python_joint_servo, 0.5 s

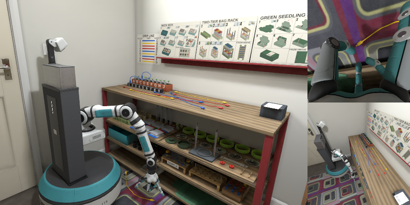R joints 61 73 87 1 21 -83, 318 -454 126, 0 0 -100, 93 37 0, 36, tips 0 -26 133, 112 -36 129, 15 21 133, -15 21 132, -109 -36 132. Torso joints 202. Base. Camera -622 -1312 1173, 71 65 -27, 68 -74 2
arm.servo_j([1.059, 1.267, 1.520, 0.016, 0.364, -1.457])
arm.gripper.move(0.036)
arm.move_thumb(0.000, -0.026, 0.133)
arm.move_index(0.112, -0.036, 0.129)
arm.move_middle(0.015, 0.021, 0.133)
arm.move_ring(-0.015, 0.021, 0.132)
arm.move_little(-0.109, -0.036, 0.132)
torso.move(0.202)
base.move(0.000, 0.000, 0.000)

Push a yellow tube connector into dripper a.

arm.servo_j([1.046, 1.356, 1.438, 0.018, 0.353, -1.445])
arm.move_little(-0.112, -0.037, 0.129)
